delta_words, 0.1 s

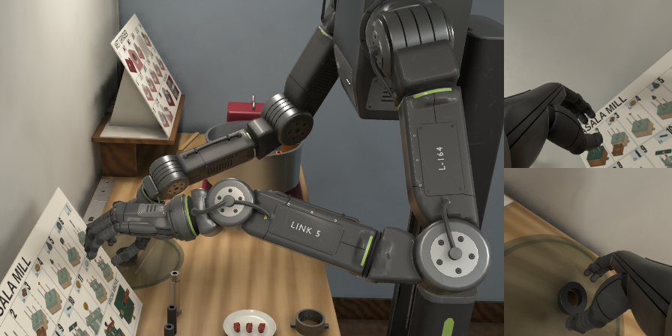R -247 747 1245, 0 100 0, -97 0 24, 60, tips 12 2 105, 20 76 106, 6 75 105, -8 34 55, -18 33 50. L -187 492 790, -57 82 -2, 82 57 2, 22, tips 12 -22 104, 18 -57 106, 3 -57 106, -11 -58 102, -23 -59 92. Base. Camera 795, 2 40 91, 100 -5 0

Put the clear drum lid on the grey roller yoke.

R left 1 down 21 tipaway 0 close 6t500502500i500498500m500495500r500500499l500500500 L right 0 tipaway 0i500500500m500500500l499500500 B500500500
